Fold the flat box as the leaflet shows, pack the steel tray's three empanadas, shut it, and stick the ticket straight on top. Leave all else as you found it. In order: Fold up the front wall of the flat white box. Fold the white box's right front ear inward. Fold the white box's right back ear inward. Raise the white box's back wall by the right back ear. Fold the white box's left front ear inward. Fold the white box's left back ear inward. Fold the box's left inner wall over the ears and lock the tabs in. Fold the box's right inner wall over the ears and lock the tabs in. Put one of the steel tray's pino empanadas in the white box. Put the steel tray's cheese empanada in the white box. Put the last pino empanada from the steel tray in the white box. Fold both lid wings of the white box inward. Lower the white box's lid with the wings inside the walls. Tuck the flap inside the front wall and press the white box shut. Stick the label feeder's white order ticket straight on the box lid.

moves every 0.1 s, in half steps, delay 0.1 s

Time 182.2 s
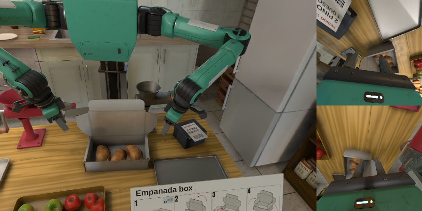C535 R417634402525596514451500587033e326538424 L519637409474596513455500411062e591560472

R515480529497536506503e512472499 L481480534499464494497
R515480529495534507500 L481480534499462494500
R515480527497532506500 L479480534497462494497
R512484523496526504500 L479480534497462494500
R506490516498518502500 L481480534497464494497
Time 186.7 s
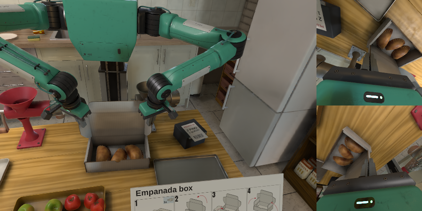C535 R434634404509597524411497546002e347543414 L500635412488597522416502446002e579559454

R514500495500462498500 L485500493502538502500
R514500497500464498500e531508491 L485500495502536502500
R516500496500464498500e535506490 L483500496502536504500
R516500498500464498500e529506493 L485500495502536504500
R516500500500464496500e529512493 L485502491508532503500
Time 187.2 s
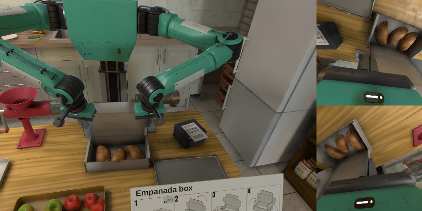C535 R437635402502596528401498512002e354546411 L497635410494596527402500478002e574559448

R516500498502464496500e529516493 L489506487517526504500
R516502494506470497500e533518493 L492512481529514505500
R513506487512478499500 L496518476539502504500
R510510479518488500500 L497522474541496504500
R507514473524498502500 L500526476540496502500
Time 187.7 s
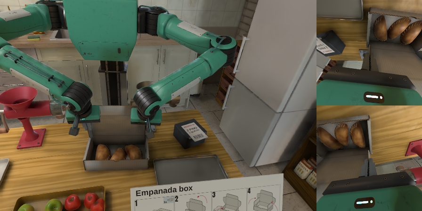C535 R440636401494592538402501482002e362552410 L496637406497590544400497498003e566562440

R505518473528504503500 L498530478540496502500
R505522473529504505500 L498530482536496502500
R506522475529504505500e563552504 L497526488528496501500
R506522481527504505500e571548505 L497520494518498500516
R507516489522502504500e563544508
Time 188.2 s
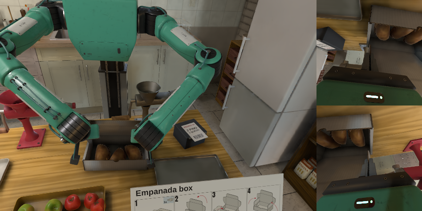C535 R441641394491576565402504482002e374566409 L496643399493569572400496495002e552572431

R502510496519502504500 L502502500500498498500
R502504502 L500480484
L501466470
L500462464498500500500e470474479
R496500504 L507470469e474470483
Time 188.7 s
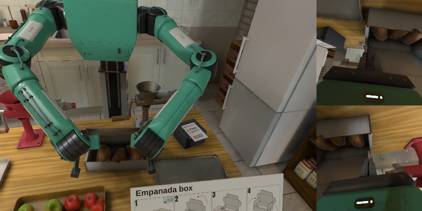C535 R442644391491568573401504485002e382573410 L496641396493567574400496494018e548573429

L527480485e493478493
L551490505498500498494
L568488517492498497500
L573486523483494496496
L565480524475492492500
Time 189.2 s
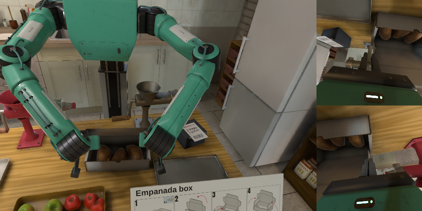C535 R442644392491568573401504485002e383573410 L506637393493569572400497494012e552566431

L546472521469494493497
L518464518465496493500
L494456517465498495500
L480452516465500495500
L476450517463500496500
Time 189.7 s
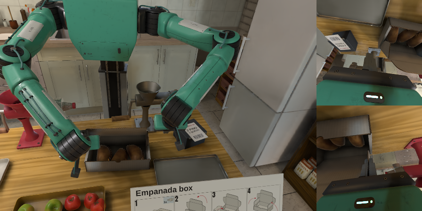C535 R442644392491568573401504485002e382573410 L516629398494586550401499489000e570556444

L471450515463500496500
L465454514468500497500
L446468507472500499500e498476500
L426482499476500502500
L405494494480498504500
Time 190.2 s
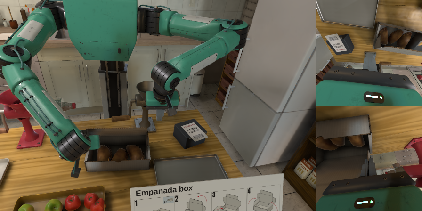C535 R442644392491568573401504485002e382573410 L507618401497598521401499489000e577547451

L395500493482498504500
L391502493482500506500
L397502492482500506500e449498453
L419506492484500504500e454498460
L445508490488500503500e465504471
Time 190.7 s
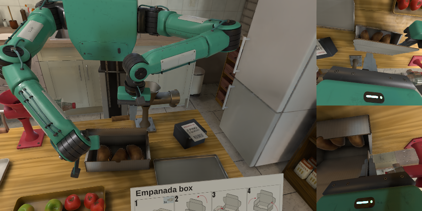C535 R442644392491568573401504485002e383573410 L481618398493600504401493489000e566547440

L473516489
L493518487
L501514492
hold
hold
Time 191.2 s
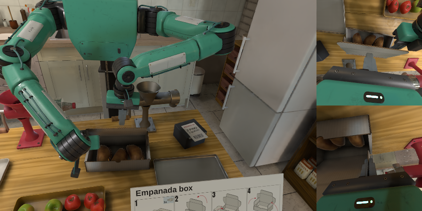C535 R442644392491568573401504485002e382573410 L473622395491600499401491490000e560548436

hold
hold
R498496504502498500516 L502500498
R498494500 L503502494
R501482486 L505504493
R503470470 L505504493
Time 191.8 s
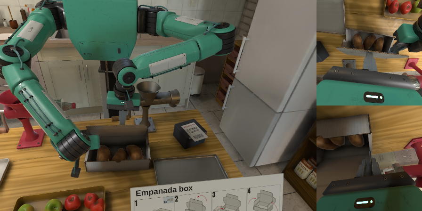C535 R442644392491568573401504484018e383573410 L474622394491600499401491490000e561548436

R505464465
R499468470
R476478482
R449488493500502500500
R432494503494506501500e431476491
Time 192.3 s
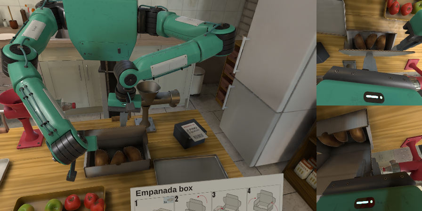C535 R441637384491567573401504484018e387571411 L475623393491600499401491490000e561549436

R427494509486510501500
R429494515478516502500
R438496520474520503497 L498500498
R454498527472524505500 L500510484
R473504533474526505497 L503524466
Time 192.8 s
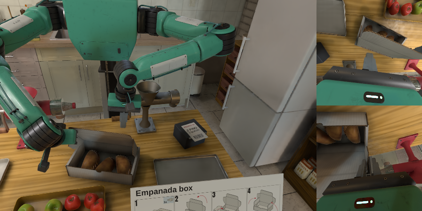C535 R425636386498577564400501495015e361562410 L475623393491600499401491490000e561549436

R494510539476528504500e443470512 L503536453504500500500
R506516542479530506496 L505544451506500501500
R513518545479532506500 L505546453508502501500
R513526553481530506497 L506548455510502501500
R513518549481530506500 L506556461510500501500
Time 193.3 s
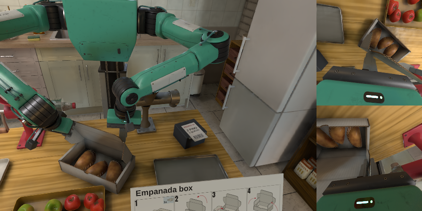C535 R423637394508589545403498522008e345553414 L476633381490599504401491490000e555556432

R513518547481528508500e488474505 L510572463510498499500e462540480
R523520544479526508500 L511584465508500497500
R536522537479524508500 L511594469508500497500
R563518530479522508490 L512582481508498497500
R593524527477518510500e594476474 L519578490506498495500
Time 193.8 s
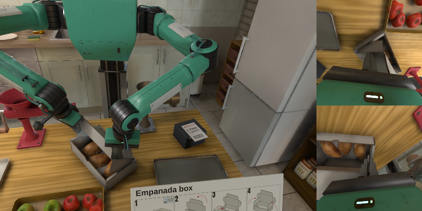C535 R428642404516595528414499552005e341549415 L474644373488598514401489491000e547564427

R616530514471516513500e628478469 L519576488504498496500
R631544499464514520500e660470470 L512578483504498498500
R641558482460514526500 L502576480
R499512474503498506500 L512514483 B500500500
hold
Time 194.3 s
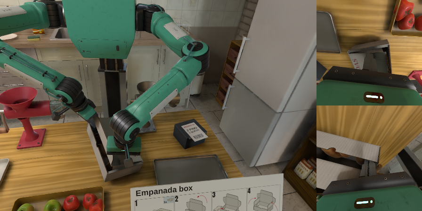C535 R442642413526593525426502567002e349551413 L476649373490598518401492490000e542568426

hold
hold
hold
hold
R506506499497492506500 L498500500
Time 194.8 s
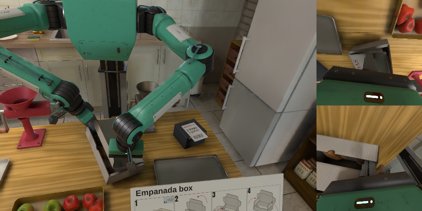C535 R442643410526593526428501569002e347551413 L479649371489598518401491490000e544567427

R504508500 L498484502
R502514498496486502500 L500466504498500500500
R498520498496478500500 L501456508496500500500
R490522503500474496500 L512448515492500499500
R486524503499474494500e498530500 L520444522488500499500
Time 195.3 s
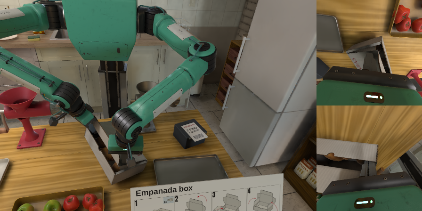C535 R441645409526594524424504565002e347551413 L479644371490598517401492490000e546564427

R486524497499470494500e500532500 L523442526486498499500
R487524491499468494500e502532500 L525446526486498499500
R487522487499466494500 L525448526486498497500
R488520483500466496500 L523446524486500497500
R488518481500466496500 L518454520488500499500
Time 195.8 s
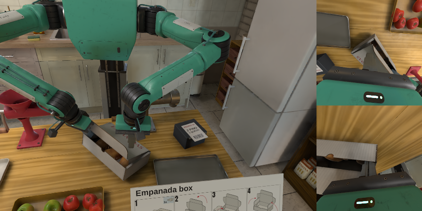C535 R438651406527592527411513544001e344558414 L485630376491599505401492490000e558554434

R488516483500466496500 L514464517492500501500
R491512487498472498500 L509480511496498500500
R493510491498480500500
R496504496500488502500
R496502502
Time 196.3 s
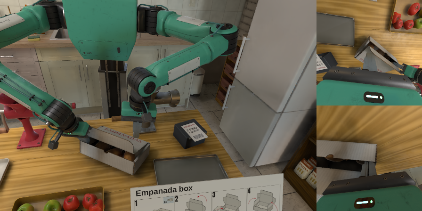C535 R436655401525592531404519522001e344564415 L488622380491600498401491490000e564550439

R496500504500496504500
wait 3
L498498502
L496498502
hold
hold
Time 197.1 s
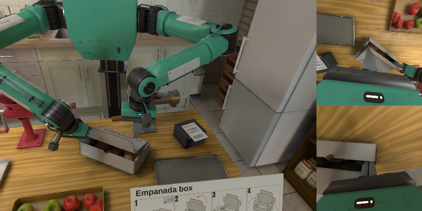C535 R436655401525591532404519521001e344565415 L488622380491600498401491490000e564550439

hold
R498502496502488504500
R497506488506478503500
R496508484508472501500e541518490
R498508482508470503500
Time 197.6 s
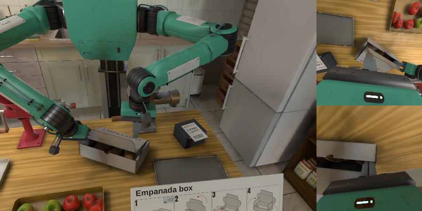C535 R436656399523590536403519513001e346566414 L488622380491600498401491490000e564550439

R500508478508468503500
R500510478508466503500
R502510478509464505500
R504510479509462505500
R504510481507462505500
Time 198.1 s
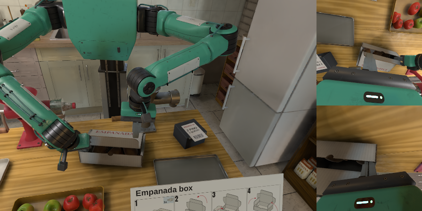C535 R436658392511586550403520487002e357572412 L488622380491600498401491490000e564550439

R504510481507464505500e580516496
R505512485509472505500e576516500
R503512492509482505500 L498498502
R502506496
R498504500
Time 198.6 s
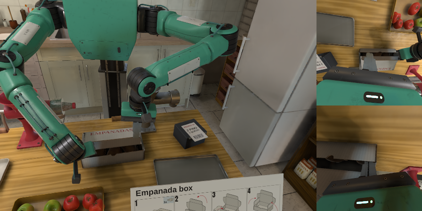C535 R438661388498581558408521468002e374577412 L488622380491600498401491490000e564550439

hold
hold
R498498502500500500500
hold
hold
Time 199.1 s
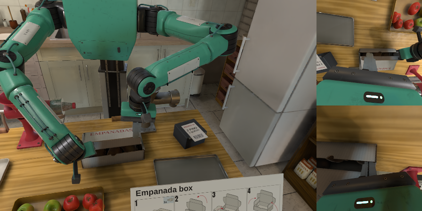C535 R438661388499581558408521468002e375578412 L488622380491600498401491490000e564550439

hold
R498498504500500500500
hold
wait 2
R498498502500500500500
hold
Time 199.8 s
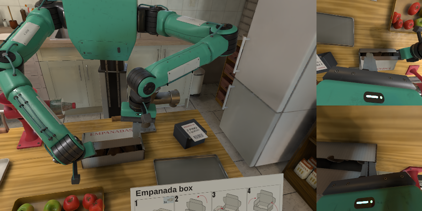C535 R438661388499581558407522469002e374578412 L488622379491600498401491490000e564550439

hold
hold
hold
R498498504500498500511
hold
hold
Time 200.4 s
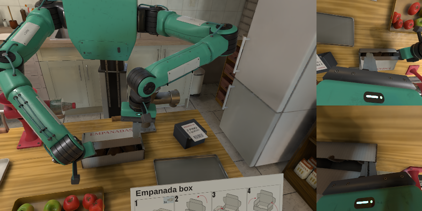C535 R439660388500581559407523470012e374578412 L488622380491600498401491490000e564550439

hold
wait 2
R495496494496496502500
R495490488496494504500
R498480482496494504500
R502474482494496503500
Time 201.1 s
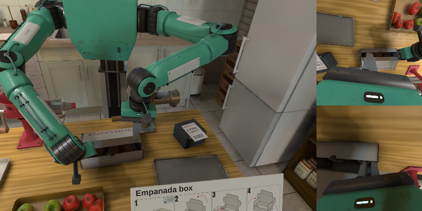C535 R439660387498581559408521468012e376578412 L488622380491600498401491490000e564550439

R502468478490498499500
R499464474486500497500
R499464474483500496500
R502472480486500497500
R501482490492500499500
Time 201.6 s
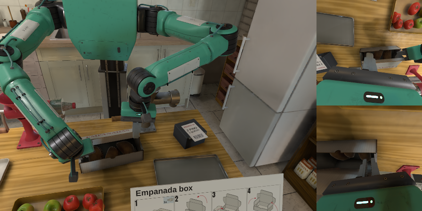C535 R439652380498586551408519465013e375572411 L488622380491600498401491490000e564550439

hold
hold
hold
R477492490e496494500
R456486480498502500500e484486498
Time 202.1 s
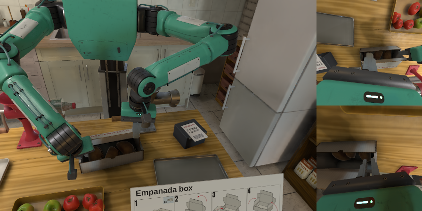C535 R439650379499588548409518464013e374570410 L488622379491600498401491490000e564550439

R444480486494508505500
R442480500491514511500
R439476508485518516500
R439474514484522518503
R450478527483528516500e441456508
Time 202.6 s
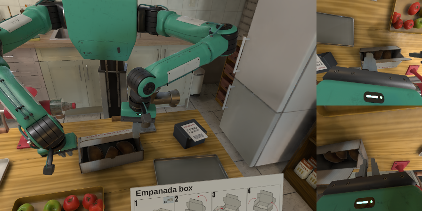C535 R425645377496591541404508473013e362563410 L488622379491600498401491490000e564550439

R468486539485532512493e445462510 Le496502496
R485492550486534505500e449472511
R495496555488536501500e455480513
R500496556488536501500
R502500558488536501493
